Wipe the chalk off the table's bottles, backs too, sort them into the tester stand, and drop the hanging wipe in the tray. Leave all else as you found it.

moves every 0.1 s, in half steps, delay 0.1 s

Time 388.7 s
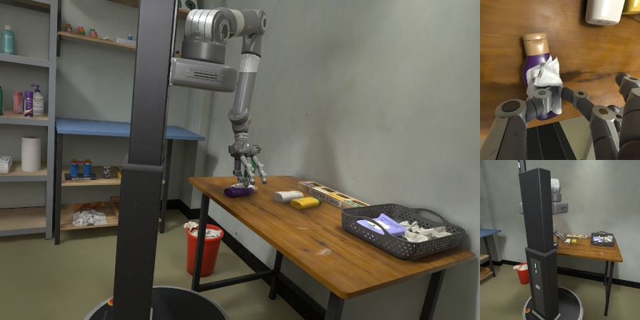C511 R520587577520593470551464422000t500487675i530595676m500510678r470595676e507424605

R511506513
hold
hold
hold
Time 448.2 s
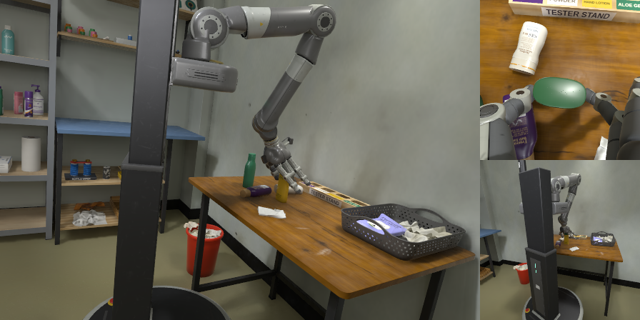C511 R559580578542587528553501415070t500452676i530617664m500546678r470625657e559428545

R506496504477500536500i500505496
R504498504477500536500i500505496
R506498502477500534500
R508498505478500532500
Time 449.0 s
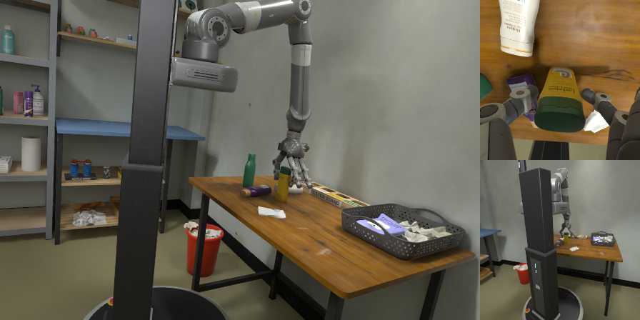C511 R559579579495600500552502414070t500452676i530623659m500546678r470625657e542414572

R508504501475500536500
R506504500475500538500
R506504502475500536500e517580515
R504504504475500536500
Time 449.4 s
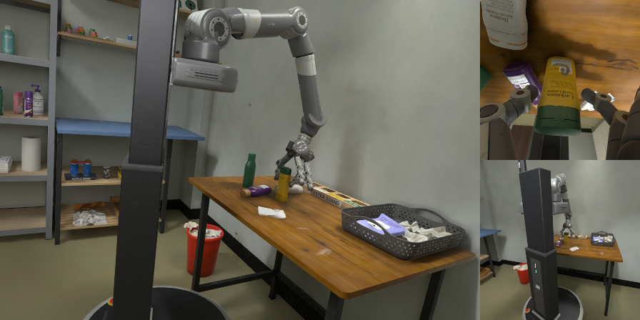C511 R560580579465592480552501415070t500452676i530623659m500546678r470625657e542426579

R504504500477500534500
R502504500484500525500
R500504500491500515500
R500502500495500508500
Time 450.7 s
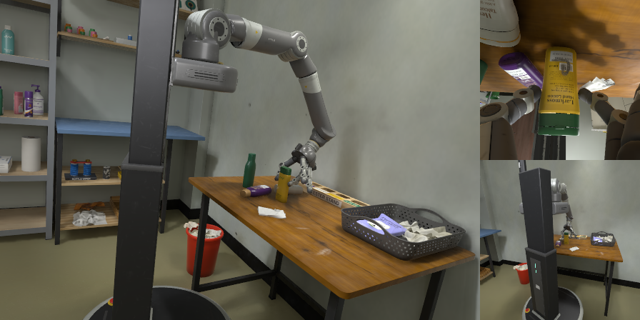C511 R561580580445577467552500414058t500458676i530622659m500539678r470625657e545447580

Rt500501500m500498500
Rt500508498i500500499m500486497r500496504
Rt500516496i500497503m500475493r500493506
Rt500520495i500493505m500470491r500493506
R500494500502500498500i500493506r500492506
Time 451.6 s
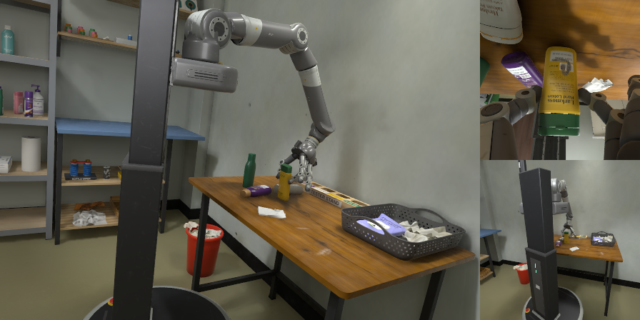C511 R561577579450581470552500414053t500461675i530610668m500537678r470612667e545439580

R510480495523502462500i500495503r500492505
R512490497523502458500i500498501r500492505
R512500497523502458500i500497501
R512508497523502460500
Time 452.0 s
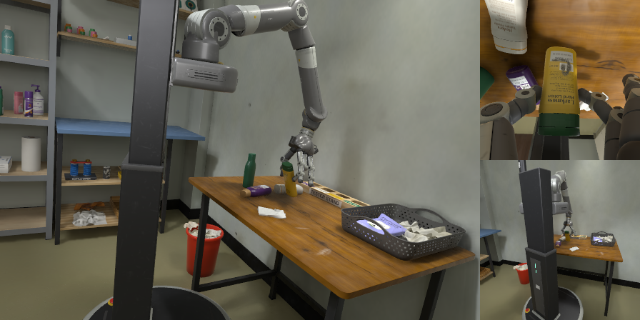C511 R565574579478597487550499413053t500461675i530604672m500537678r470602674e540419577

R512514495523500462500i500497502r500499500
R512518495521500463500i500495502
R512520495521502465500
R510526497521500465500i500498501r500497501
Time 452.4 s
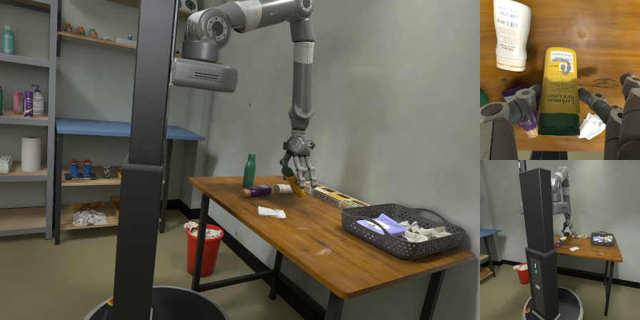C511 R568578578507600503549499413053t500461675i530599675m500537678r470599674e542412569

R508534497521500465500i500496501
R506542496520500469500r500496502
R502546498518500473500e547574457
R498548498513500481500e534574476
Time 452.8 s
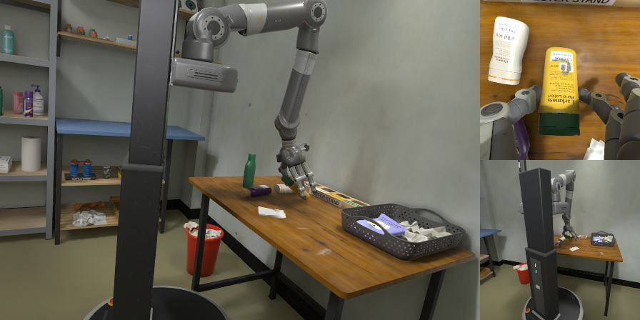C511 R570584578528595515549500413053t500461675i530595676m500537678r470597676e553420556

R494548498507500490500
R494544496502500496500
R494534496
R492526497
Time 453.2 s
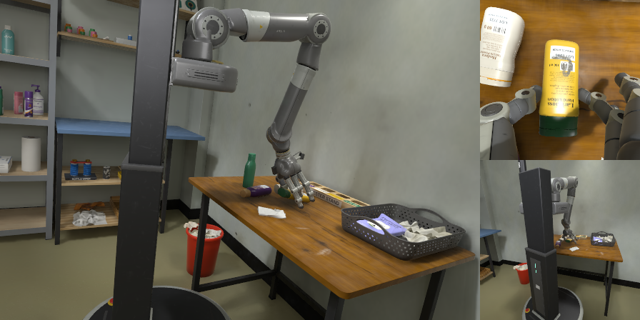C511 R569594577537591521549500413052t500461675i530594676m500537678r470595676e558434553

R494518498
R498512498
R498510498
hold
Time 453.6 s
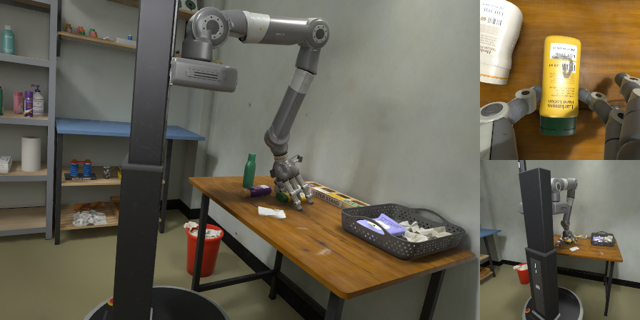C511 R568597577537591520549499413052t500462675i530594676m500537678r470596676e558437555

hold
R500500500500500500500
hold
hold
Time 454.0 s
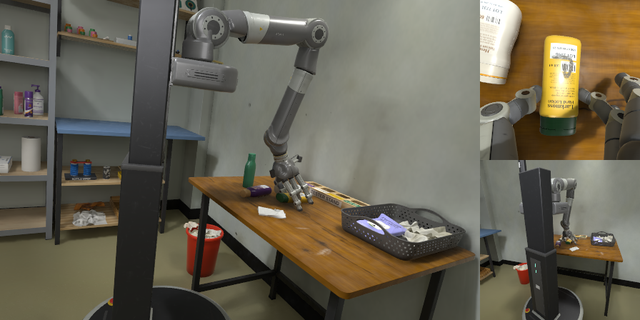C511 R568597577538591518549497413052t500462675i530594676m500537678r470596676e557437557

hold
hold
R500500500
hold
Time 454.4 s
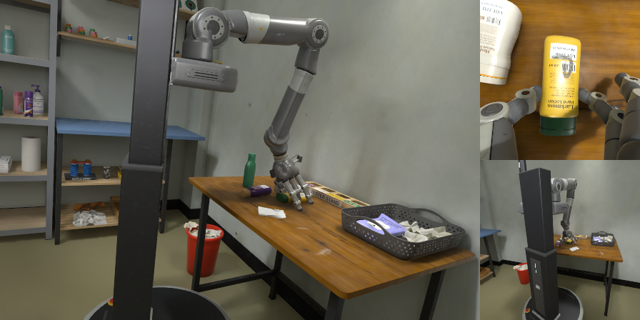C511 R568597577538591519549498413052t500462675i530594676m500537678r470596676e558437556

R500500500500500500500
hold
hold
hold
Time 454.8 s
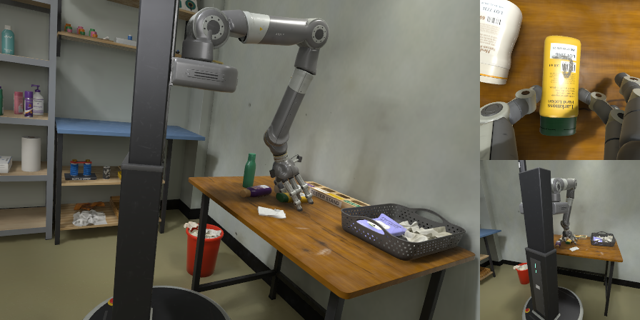C511 R568597577538591519549497413052t500462675i530594676m500537678r470595676e557437556

Rt500513497m500478494
R500504500504500502500t500504499m500493499
R498506498506500504500t500499500m500501500
Rt500498500m500502500
Rt500497500m500503500
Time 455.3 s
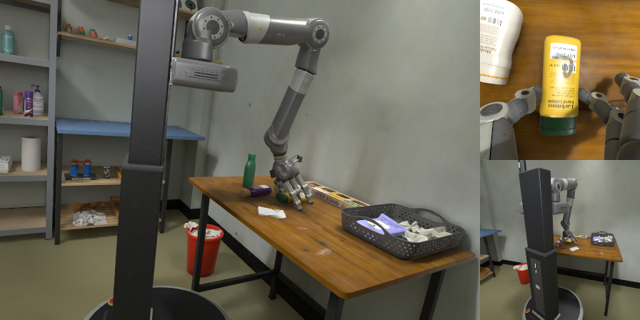C511 R568597577537591520549499413054t500461675i530594676m500538678r470597676e558437555

R500506498t500495500i500502499m500504500r500501500
Rt500493500i500516492m500506500r500514492
Ri500520489r500515491
Rr500523484
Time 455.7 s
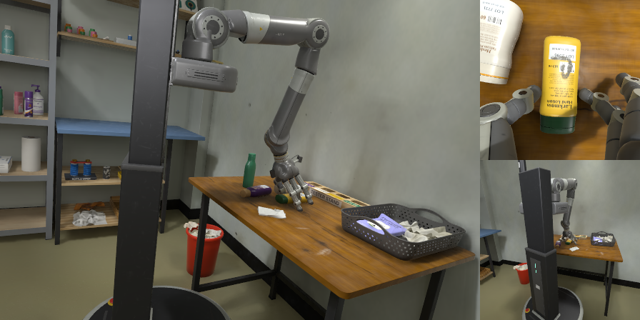C511 R568598577537591519549499413063t500456675i530598674m500542678r470600674e558437555

Ri500516489r500519485
Rr500512490
Ri500509493r500505496
hold
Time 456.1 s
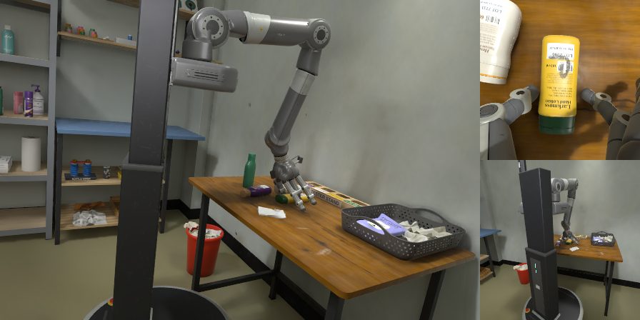C511 R568598577537591521549500413069t500453675i530618663m500545678r470622659e559438553

R496494498i500503497
R494486496
R490474493
R485460491
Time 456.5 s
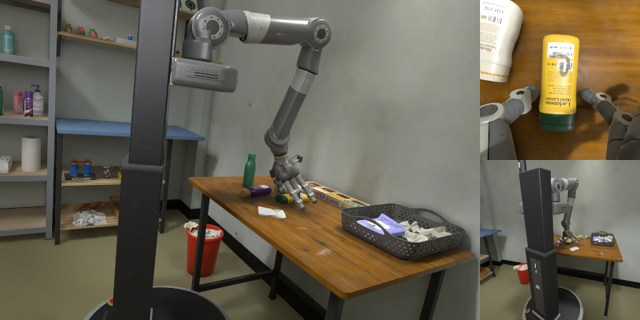C511 R567596576536591521549500413069t500453675i530624657m500545678r470625657e559437553

R477440482
R472428472498496502500
R469424458496492506500
R466430441491488509500
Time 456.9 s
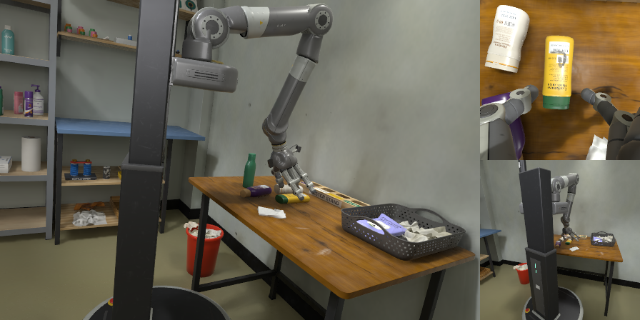C511 R563584572536591521550500413069t500453675i530625657m500545678r470625657e557424550

R462448421489484513500
R459470405487480515500e490450449
R459496397487476517500e500480452
R461520399487476519500e512506449
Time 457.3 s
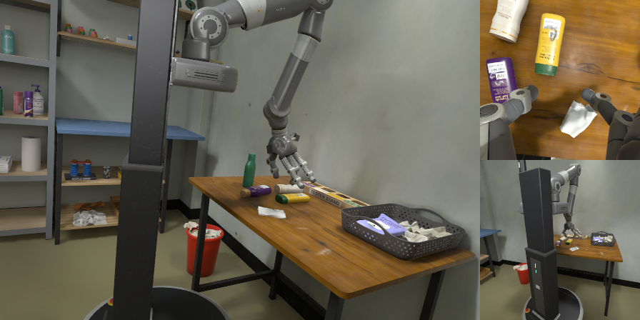C511 R554572556526595517560498420069t500453675i530625657m500545678r470625657e553409540

R468536415489480517500e519528457
R475540434491484513500e520534471
R483534457493488510500
R492526477496494506500
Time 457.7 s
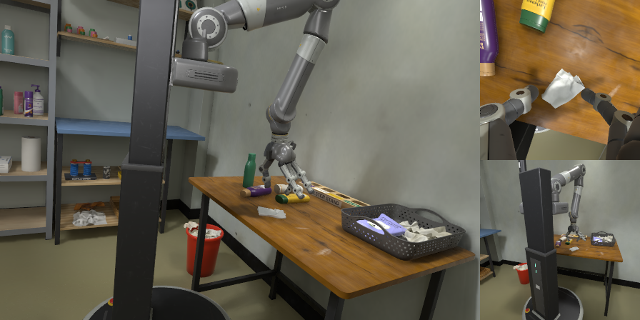C511 R547578538513598513571500430069t500453675i530625657m500545678r470625657e557414530

R499514490
hold
hold
Rt500501500m500499500
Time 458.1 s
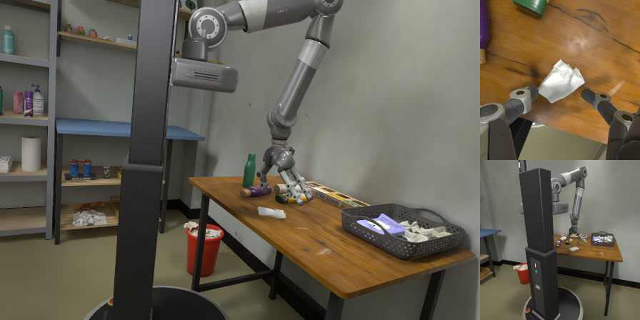C511 R545583533509599511574501433069t500453675i530625657m500545678r470625657e558417529

R500502500t500509500m500491500
R500506500t500512500m500488500
R500510500t500512500m500488500
R502512500t500511500m500488500
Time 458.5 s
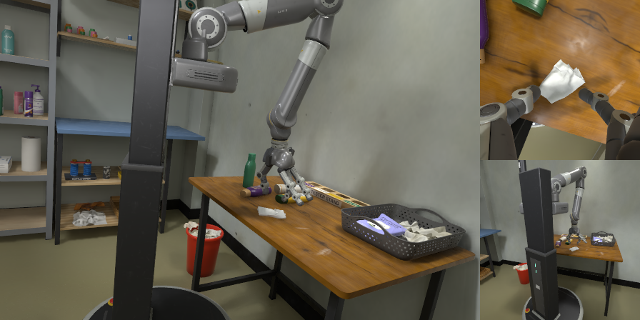C511 R545583533509599511574501433057t500458675i530625657m500539678r470625657e558418529

R502516498t500503500m500498500
R502520496t500506499i500497502m500490498r500498501
R500520496498500500500t500502500i500500501m500497500r500500499
R502520498t500504501m500496501r500501499
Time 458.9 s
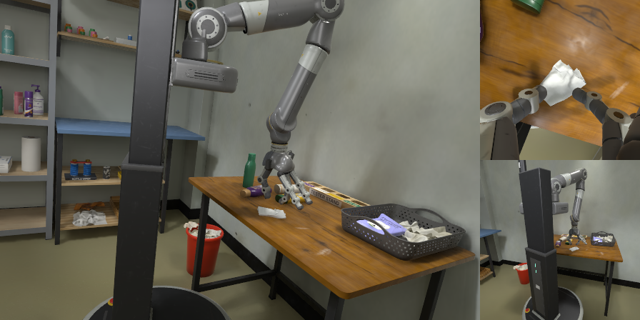C511 R545587533509599511574501433040t500467675i530624657m500530678r470624658e560422529

R502522500t500503501i500502499m500499501
R502522498t500501500m500499500
R500522498t500509497i500496503m500485495r500496504
R500524498t500502500i500499500m500499500r500499501
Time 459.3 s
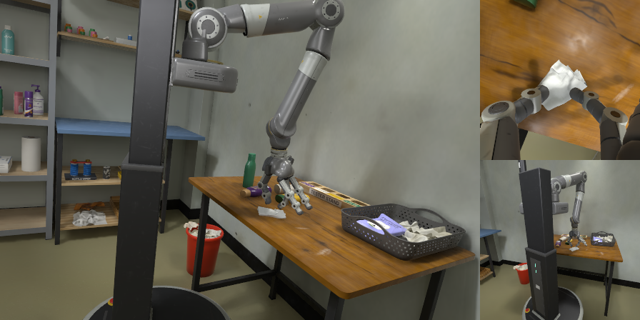C511 R546592533509599510574500433032t500470676i530625656m500526678r470625656e561427530

R500524500t500505499i500499501m500493498r500498502
R500522500t500498501i500503498m500507502r500501499
R500516500
R500510500t500498501
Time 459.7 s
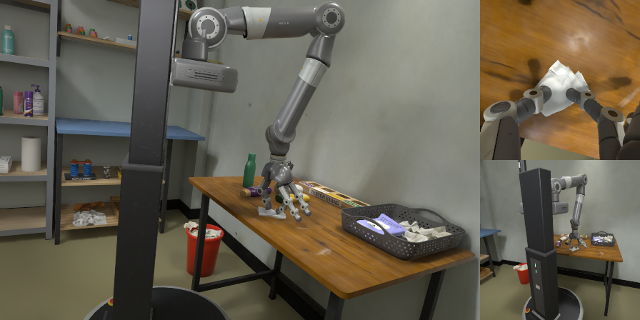C511 R546597532509599510574500433022t500474675i530625657m500520676r470623659e563432530

Rr500502498
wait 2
Rt500504500m500496500
hold
Rt500504500
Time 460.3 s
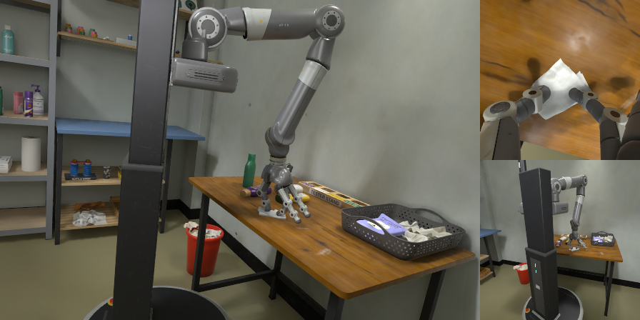C511 R546598532509599510574500433028t500473676i530624658m500524678r470623659e563434530

Rt500504500m500496500r500502498
Rt500504500m500496500
Rt500504500
Rt500504500m500496500
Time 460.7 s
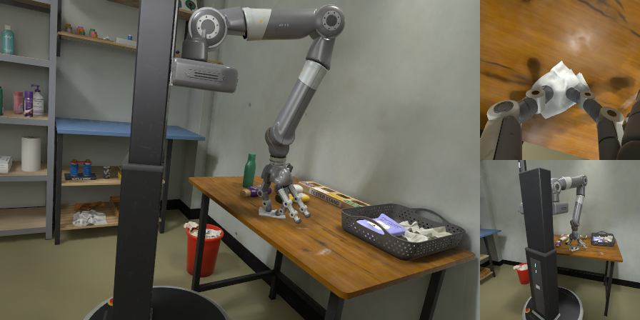C511 R546598532509599510574500433018t500478676i530624658m500519678r470622659e563434530

Rt500504500m500496500
Rt500504500
Rt500504500m500496500
Rt500504500m500496500
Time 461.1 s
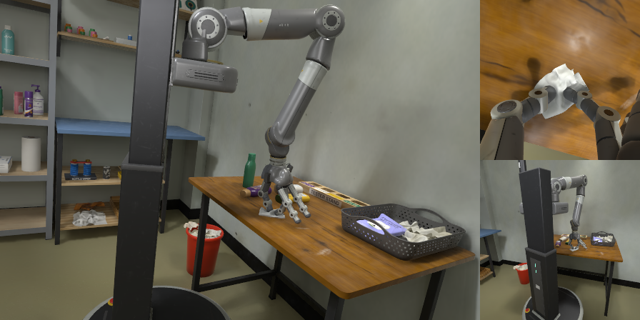C511 R546598532509599510574500433010t500482676i530624658m500515678r470622660e563434530

Rt500504500m500496500
Rt500504500m500496500
Rt500504500m500496500
Rt500504500m500495500
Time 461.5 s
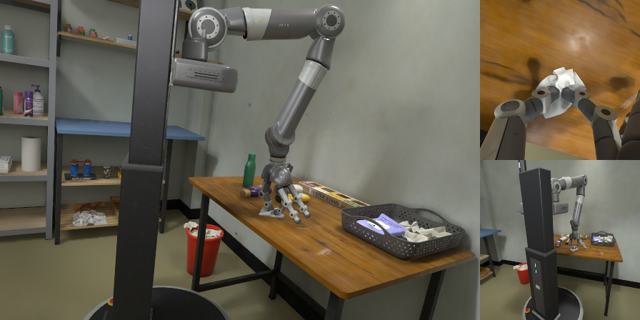C511 R546598532509599510574500433001t500486676i530624658m500511678r470622660e563434530

R500502500t500505500m500495500
Rt500505500m500494500
Rt500505498m500491497
Rt500513494i500497502m500480490r500499501
R500504500t500521490i500493506m500469483r500495504
Rt500522489i500491508m500468482r500492506
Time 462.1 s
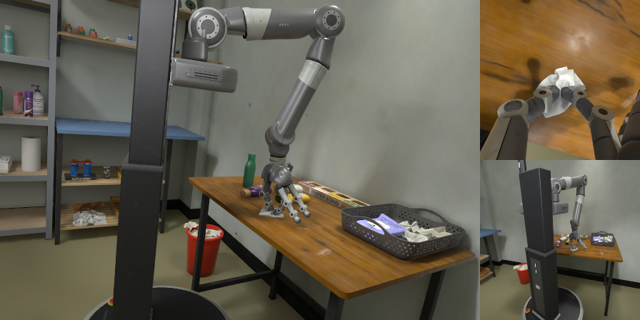C511 R546598532509599510574500433000t500487677i530623659m500510679r470621660e563433530

Ri500492506r500491507
Ri500494505r500492506
Ri500494504r500492505
Rr500495503
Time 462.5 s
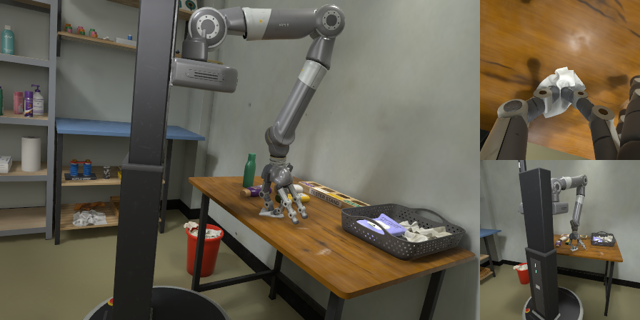C511 R546598532509599510574500433000t500488677i530612667m500510679r470612667e563433530

R500500500i500498502r500496502
R502490506r500494503
R505476516500500502500r500494504
R511460535500502506500i500499500r500493503
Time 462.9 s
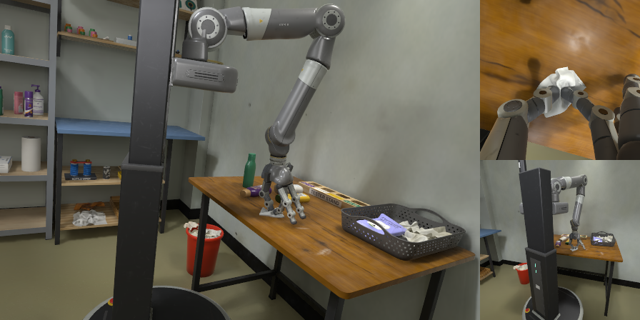C511 R546597533509599510574500433000t500488677i530606671m500510679r470605671e563432530

R516450555499504512500i500497502r500495502
R524444576495508516500i500495503r500498501
R529446590491512517500i500495502r500496502
R529456594487512513500i500498501
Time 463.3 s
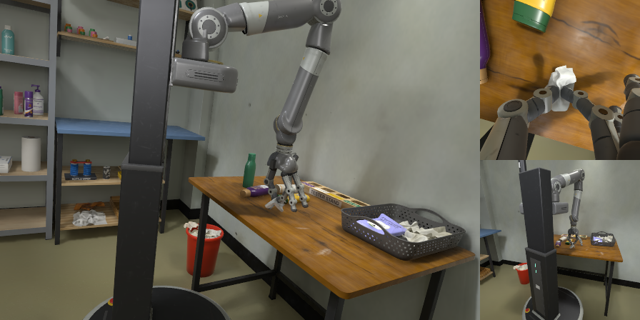C511 R550587544502600508571504430000t500488677i530605672m500510679r470598675e558419537

R527466592483512507500i500498501r500497501
R522476582482512501500i500496502r500498500
R519484570480510493500i500497501e433494621
R518490559481508489500i500498501
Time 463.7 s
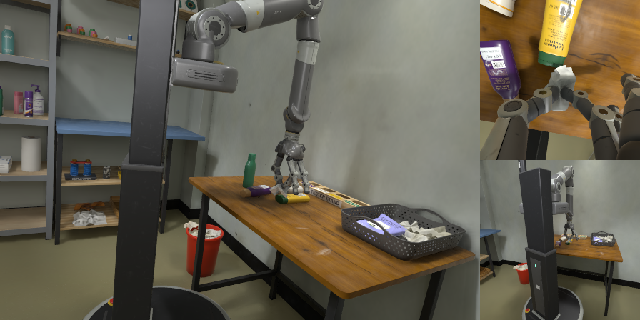C511 R555579564496600497564500423000t500488677i530601674m500510679r470595676e546411561

R518492555481508487500i500497501
R518496555481510485500e418520602
R518502553479510480500e415530598
R518506549478508478500i500498501e411544596
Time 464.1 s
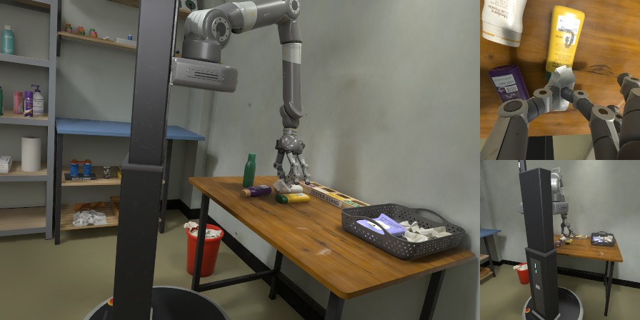C511 R559577575503599484559486420000t500488677i530597675m500510679r470594676e530413584

R521510544476508478500e413556586
R526522532478510478500e424572575
R527532514481508481500e446574554
R525534494489504487500
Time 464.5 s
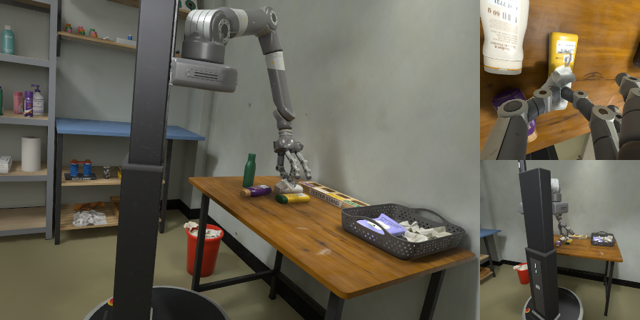C511 R565579586517592465547461421000t500488677i530595676m500510679r470594676e513425603

R520528479
R513518481500500498500
R507510486
hold
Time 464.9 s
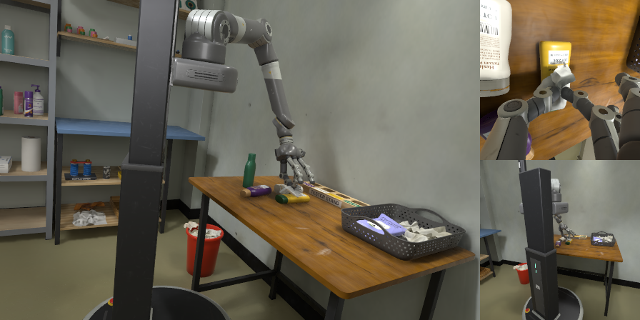C511 R569585583521589460543455422000t500488677i530595677m500510679r470594676e512434606

R500500498
hold
hold
hold
R507510490
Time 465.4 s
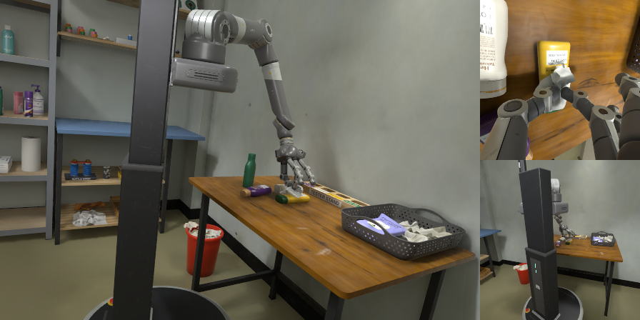C511 R569586582522589460543455422000t500488677i530595677m500510679r470594676e512435606

R511518481
R509518485
R505512492
R500506498
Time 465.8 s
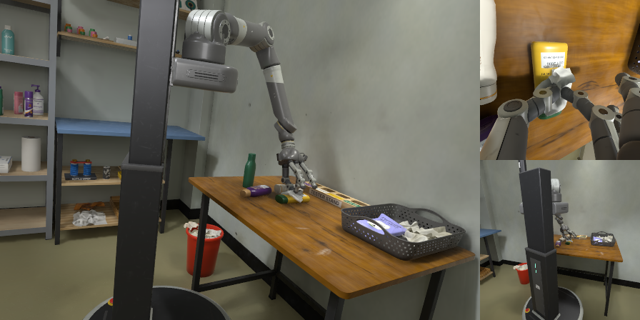C511 R571589580522589460543455422000t500488676i530595677m500511679r470594676e514438605

hold
hold
R519504517
R540504535
